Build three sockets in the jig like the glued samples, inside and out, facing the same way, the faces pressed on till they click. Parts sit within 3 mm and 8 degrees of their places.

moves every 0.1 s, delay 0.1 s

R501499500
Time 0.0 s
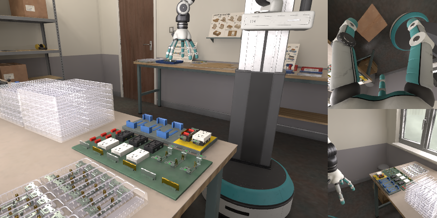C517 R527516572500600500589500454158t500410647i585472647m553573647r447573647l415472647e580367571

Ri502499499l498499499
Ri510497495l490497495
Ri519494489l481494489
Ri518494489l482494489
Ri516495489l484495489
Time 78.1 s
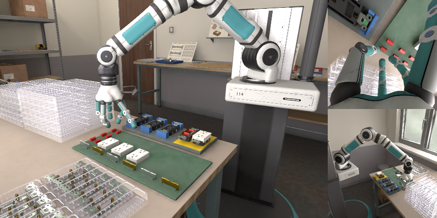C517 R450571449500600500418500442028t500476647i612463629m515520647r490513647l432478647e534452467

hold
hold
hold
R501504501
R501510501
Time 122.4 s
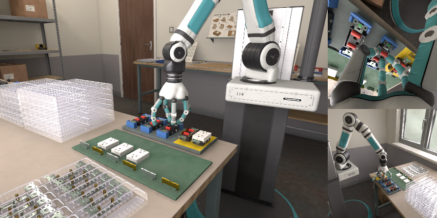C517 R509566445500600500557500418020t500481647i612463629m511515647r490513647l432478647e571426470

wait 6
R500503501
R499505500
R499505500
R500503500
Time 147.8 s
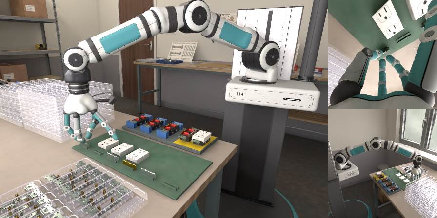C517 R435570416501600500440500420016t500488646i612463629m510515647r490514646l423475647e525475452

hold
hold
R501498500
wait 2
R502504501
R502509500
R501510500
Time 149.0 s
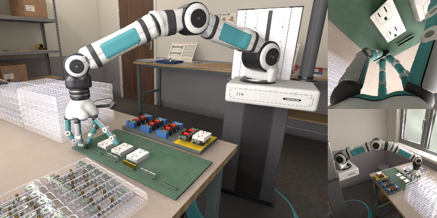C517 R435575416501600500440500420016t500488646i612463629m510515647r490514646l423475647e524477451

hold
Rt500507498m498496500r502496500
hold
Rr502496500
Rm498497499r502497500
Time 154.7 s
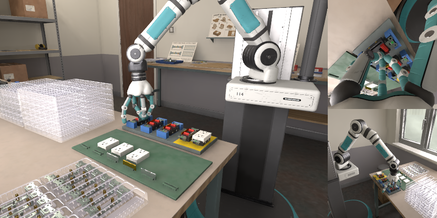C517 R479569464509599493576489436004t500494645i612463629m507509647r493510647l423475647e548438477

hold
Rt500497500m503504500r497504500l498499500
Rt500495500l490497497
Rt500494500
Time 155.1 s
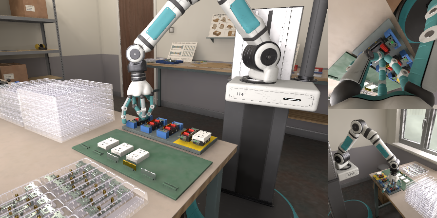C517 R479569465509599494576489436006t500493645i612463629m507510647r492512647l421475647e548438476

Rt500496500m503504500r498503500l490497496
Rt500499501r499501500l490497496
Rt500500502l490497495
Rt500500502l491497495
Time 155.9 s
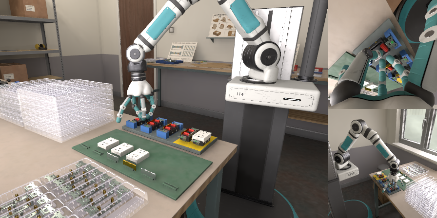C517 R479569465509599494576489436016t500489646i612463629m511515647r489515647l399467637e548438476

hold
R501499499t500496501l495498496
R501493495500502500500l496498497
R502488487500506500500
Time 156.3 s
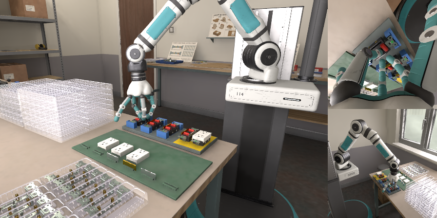C517 R479569464509599494576489436017t500486647i612463629m511515647r489515647l391465631e548438476

R505490471502514500500t500501500
R508496457503521500500t500503499
R508499448503524500500
R508499445502526500500
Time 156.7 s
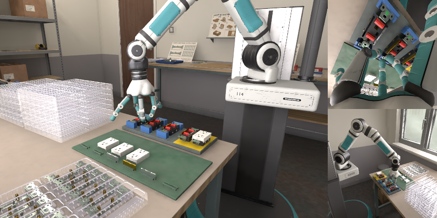C517 R481566449508600495558492419017t500487647i612463629m511515647r489515647l388463629e551436471

R509499444502527501500
R510499444502528501500
R509499444502528500500
R509499444502527500500
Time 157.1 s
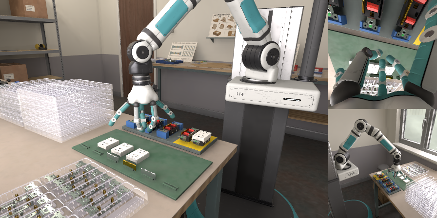C517 R484566424505600497520496402017t500488647i612463629m511515647r489515647l388463629e552438460

R509500445502527501500
R509499445501528501500
R509499445501528501500
R508499445501527502500
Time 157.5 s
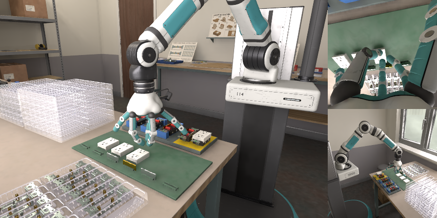C517 R488566399503600499477500403017t500488647i612463629m511515647r489515647l388463629e553442449

R508500448500525502500
R507502455500522501500
R505507469500516501500
R503511483500509500500
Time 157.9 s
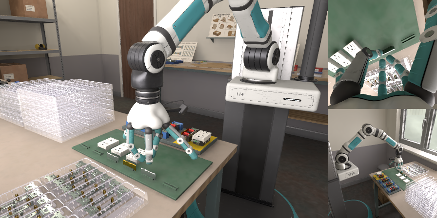C517 R491567377500600500445501417017t500488647i612463629m511515647r489515647l388463629e553449437

R501508494499504500500
hold
hold
hold
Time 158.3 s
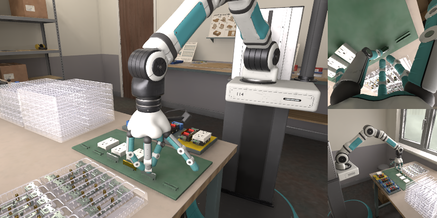C517 R491570374500600500440500420017t500488647i612463629m511515647r489515647l388463629e552452434

hold
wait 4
R500504501
R500509501
R500511501
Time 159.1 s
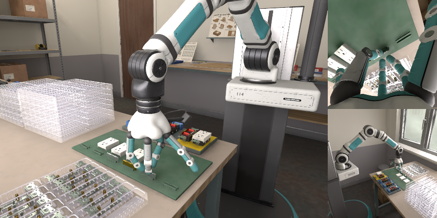C517 R491571374500600500440500420017t500488647i612463629m511515647r489515647l388463629e552452434

R500509500
R500504501
hold
R501499501
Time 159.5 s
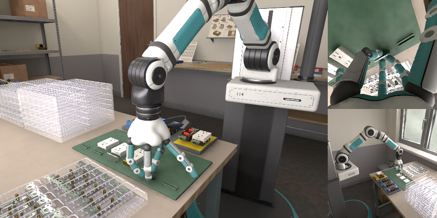C517 R491575374500600500440500420017t500488647i612463629m511515647r489515647l388463629e551454433

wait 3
Rt500508498m497496500r503496500
hold
hold
Rm498497500r502497500
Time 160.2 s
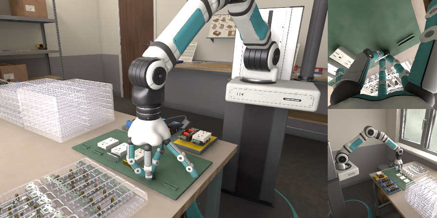C517 R491575374500600500440500420009t500493645i612463629m509513647r491513647l388463629e551454433

hold
Rt500502499m497496499r503496499
Rm497495498r503495498
Rm496494498r503494498
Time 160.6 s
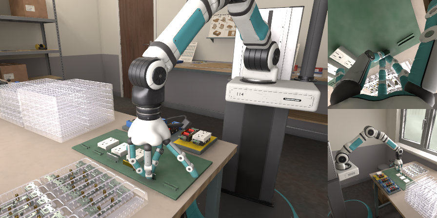C517 R491575374500600500440500420006t500495645i612463629m508511647r492511647l388463629e551454433

Rm496494497r503494497
Rm496495496
Rt500504498m498498498r502498498
hold
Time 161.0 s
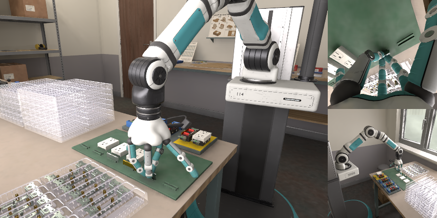C517 R491575374500600500440500420003t500494646i612463629m507509647r493509647l388463629e551454433

R500497501
R500488502500499500500
R501477505500497500500
R505471516500490500500
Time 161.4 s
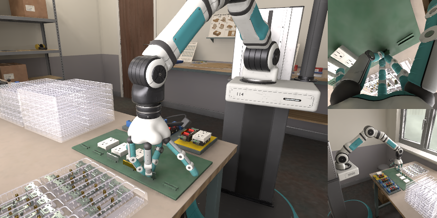C517 R491573374500600500441500420004t500494646i612463629m507510647r493510647l388463629e551453434

R509473530500481500500
R512482543500472500500
R514493550500467500500
R515498553500465500500
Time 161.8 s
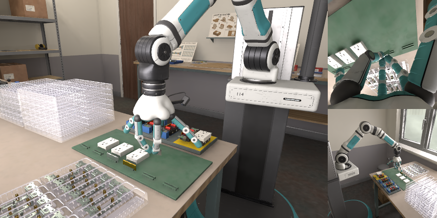C517 R495562386500600500465500406004t500494646i612463629m507510647r493510647l388463629e557442443

R515499553501464500500
R515499553501464500500
R515499554501464500500
R515499554501465500500
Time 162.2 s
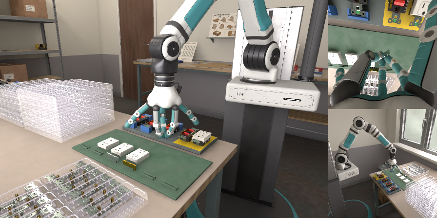C517 R501562410500600499519499402004t500494646i612463629m507510647r493510647l388463629e564433455

R515499552501465500500
R513500547501468500500
R511500539500474500500
R508503527500482500500
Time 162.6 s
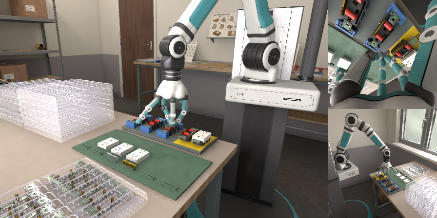C517 R508562432500600500566500425004t500494646i612463629m507510647r493510647l388463629e571427466

R505506516501489500500
R502505507501495500500
R500501502
hold
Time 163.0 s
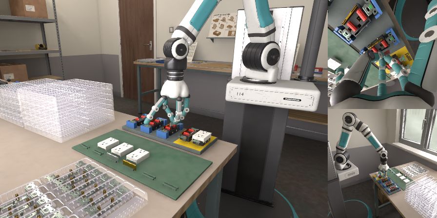C517 R510564440500600500579500439004t500494646i612463629m507510647r493510647l388463629e572426469

hold
hold
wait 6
R501505503493500502500
R502510505486500505500
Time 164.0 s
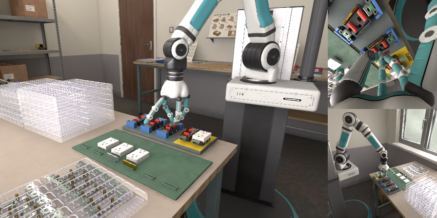C517 R510564441500600500579500439004t500494646i612463629m507510647r493510647l388463629e572426469

R501509505490501504500
R501505502
R501503500
R501502501
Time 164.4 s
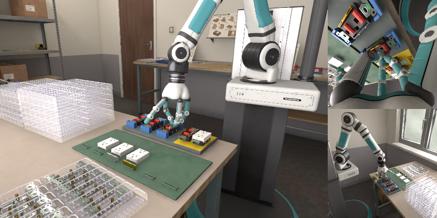C517 R510568441495599487579496438004t500494645i612463629m507510647r493510647l388463629e572425471

R500502500503499498500
R499502499506499495500
R499502498507500494500
R499501499507500495500
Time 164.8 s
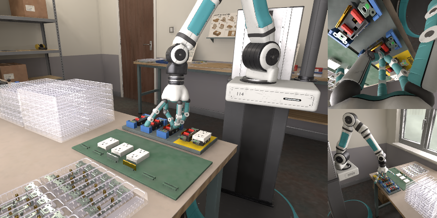C517 R510569441499600491579496439004t500494645i612463629m507510647r493510647l388463629e570427470

R499500500
hold
hold
hold
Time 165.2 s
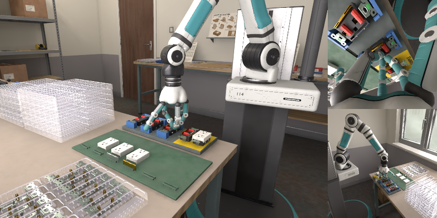C517 R510569441503600497579496439004t500494645i612463629m507510647r493510647l388463629e567428468

Rt500493501m503504500r497504500
Rt500494500
Rt500494500
Rt500496500m502503500r498503500
Rt500498501
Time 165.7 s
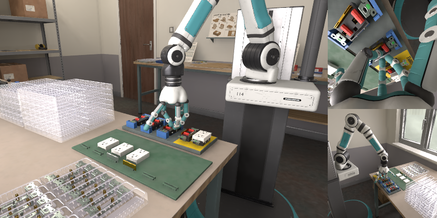C517 R510569441503600497579496439013t500489646i612463629m509513647r490513647l388463629e567428468

Rt500500501
hold
hold
Rt500501500
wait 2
R497492496500504500500
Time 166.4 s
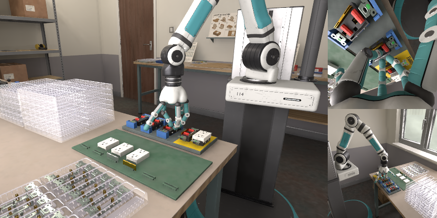C517 R510569441503600497579496439016t500488647i612463629m510515647r489515647l388463629e567428468

R491487491501509500500
R481491481501518500500
R471497471501528500500
R463499464501535500500
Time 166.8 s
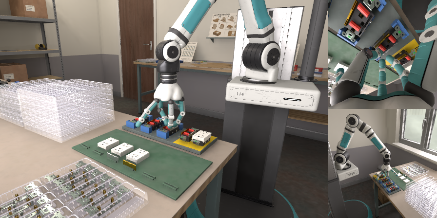C517 R504566435503600498564497423016t500488647i612463629m510515647r489515647l388463629e566428466

R459500460501539500500
R459500459501540500500
R459499459501540500500
R459499460501540501500
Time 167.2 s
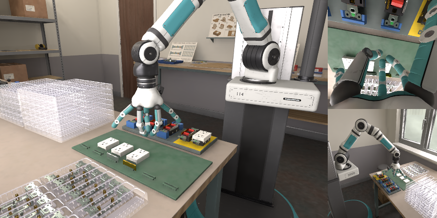C517 R485566417502600499510499400016t500488647i612463629m510515647r489515647l388463629e555437457

R459499461501540502500
R463500464500536502500
R469502469499531501500
R479507479499521501500
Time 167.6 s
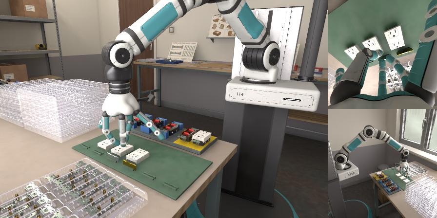C517 R468566400501600500454501411016t500488647i612463629m510515647r489515647l388463629e543451447

R489511489500511501500
R496507496500505501500t500499500
R500501499
hold
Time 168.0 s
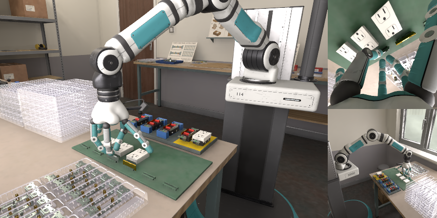C517 R463570395500600500440501420016t500488646i612463629m510515647r489515647l388463629e539459443

hold
hold
R501505500
R501510500
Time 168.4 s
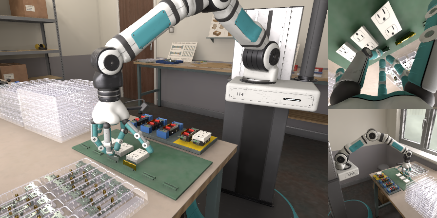C517 R463570395500600500440500420016t500488647i612463629m510515647r489515647l388463629e539459443

R501511500
R500508501
R500504501
hold
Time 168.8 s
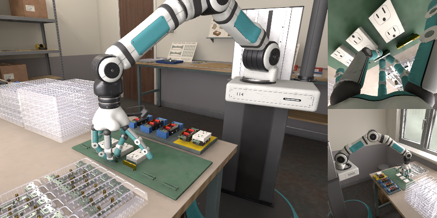C517 R463575395500600500440500420016t500488647i612463629m510515647r489515647l388463629e538461442

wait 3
Rt500508498m498496500r503496500
hold
Rm498496500
Rm498497499r502497499
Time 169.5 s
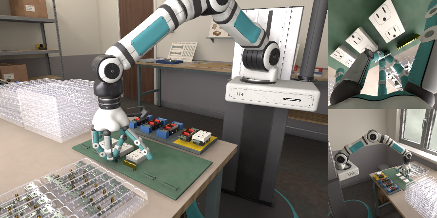C517 R463575395500600500440500420008t500494645i612463629m509512647r491512647l388463629e538461442

Rt500502499
Rm497496499r503496499
Rr503495498
Rt500502499
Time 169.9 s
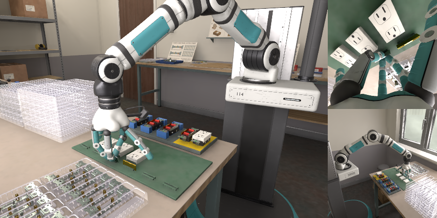C517 R463575395500600500440500420006t500495645i612463629m508511647r492511647l388463629e538461442

Rm497495498r504494497
Rm496495497r504493496
Rm496494496
hold
R502497501
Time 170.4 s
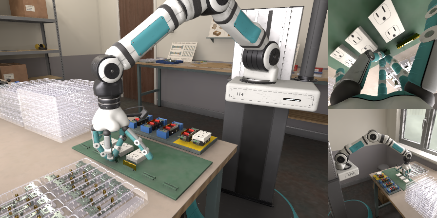C517 R463575395500600500440500420004t500494645i612463629m507510647r493510647l388463629e537461442

R502488502
R503477504500497500500
R508471514500489500500m501501500r500502500
R514473525500481500500t500505497m501502500
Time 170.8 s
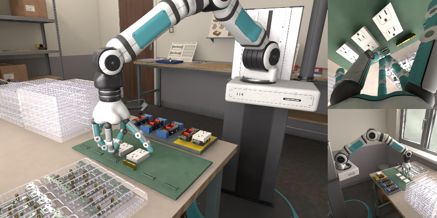C517 R464568396500600500444500417003t500494646i612463629m507509647r493509647l388463629e539458443

R519482536500472500500t500506497m501503500r500504500
R523492544500466500500t500506496m500501499r500502499
R526498547500464500500t500504498m500499499r500499499
R526499547501463499500t500502499m499495499r500495499
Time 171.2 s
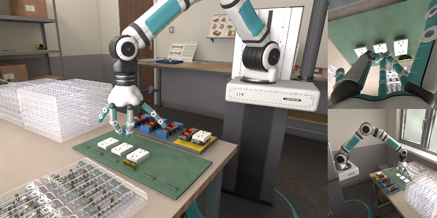C517 R473562413500600499485499401006t500497644i612463629m508513647r493513647l388463629e547445452

R525499546501463499500
R525499546500463500500
R526499547500463500500
R525499546501464500500
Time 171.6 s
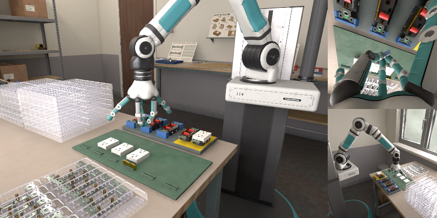C517 R484562434500600499542499409005t500496645i612463629m508511647r492511647l388463629e555435462

R522499540501468500500
R518500533501473500500
R513503523501482500500
R508506514500490500500
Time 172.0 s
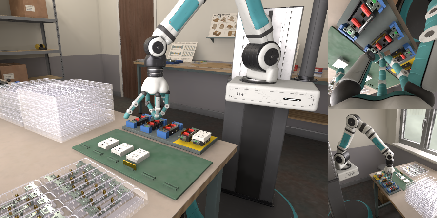C517 R493563450500600500577500437005t500496645i612463629m508511647r492511647l388463629e563429470

R503504506500495500500
hold
hold
hold
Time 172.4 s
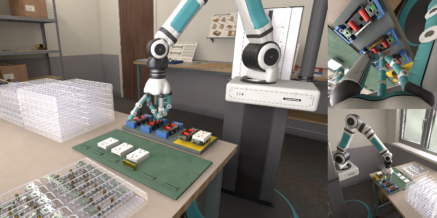C517 R494564452500600500581500442005t500496645i612463629m508511647r492511647l388463629e563429471

hold
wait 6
R499501502497501495500
R498503502493501492500
R499506503489501498500
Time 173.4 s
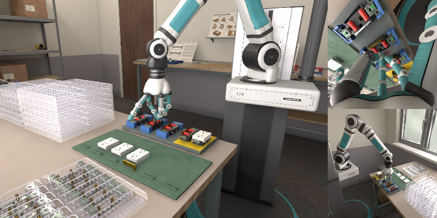C517 R494564452503600498581497441005t500496645i612463629m508511647r492511647l388463629e562430472

R502507504487501505500
R503505503492501506500
R501504502
R501503501
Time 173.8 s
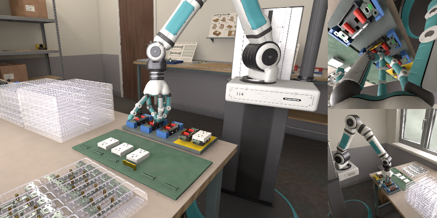C517 R494567453501599483580489441005t500496645i612463629m508511647r492511647l388463629e561430475

R501502501
R501502500503499498500t500500499m499498499r501498499
R500502499506499495500r501497498
R499502498507500494500t500499500m499497498r502496498
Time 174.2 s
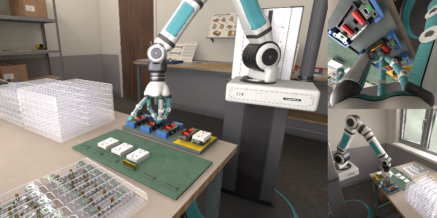C517 R494569453502599485581490442005t500495645i612463629m507511647r492511647l388463629e560430474

R499501498507500495500m499496498r502495498
R499500499t500501500m499496497r502494498
Rt500502500
hold
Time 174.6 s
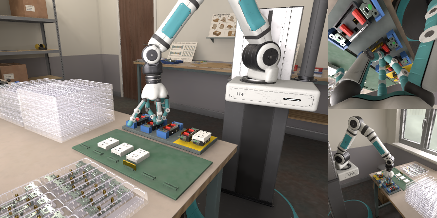C517 R494570453509599494580489441004t500493645i612463629m508509646r493509647l388463629e556433472

Rt500504498m499501501r500501500
Rt500495500m502504500r498504500
Rt500494500m502504500
Rm503503500r497503500
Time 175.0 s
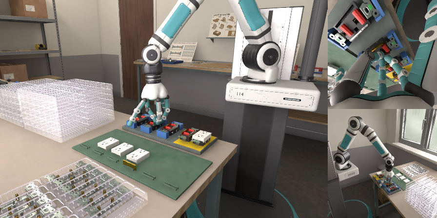C517 R494569453508599494580489441005t500494645i612463629m508511647r492511647l388463629e556433472

Rt500493501m503503500r497503500
Rt500491502
Rt500492503r499501500
Rt500494504m501500500
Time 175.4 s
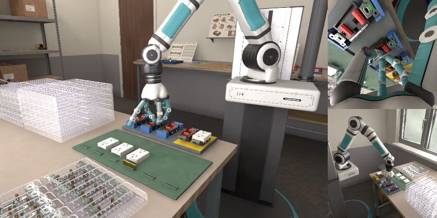C517 R494569453508599494580489441016t500487645i612463629m511514646r490514647l388463629e556433472

Rt500501502
Rt500505501
Rt500505500
Rt500506500
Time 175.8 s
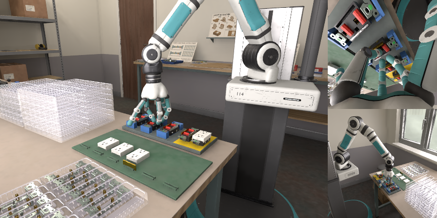C517 R494569453508599494580490441016t500487647i612463629m512514646r489514647l388463629e557432472

Rt500503500
Rt500498501
R501499500t500493501
R500491497501502500500t500493500
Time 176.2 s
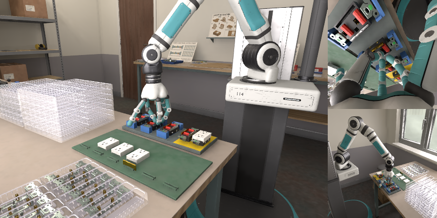C517 R494569453508599494580490441013t500493646i612463629m512514646r489514647l388463629e557433472

R498484492501505500500t500493500
R495486479501514500500t500497500m499500500
R492492466502523500500t500500501
R489497456503530500500t500502500
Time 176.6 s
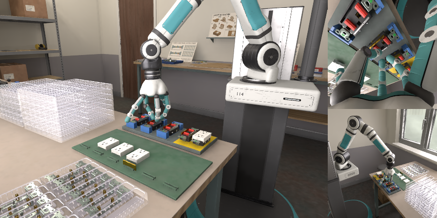C517 R493565448508600494573490432018t500485647i612463629m512514646r489514647l388463629e559432470

R487499450504534500500m500501501
R487499448503535500500
R487499448502535501500t500501500
R487499449502536501500
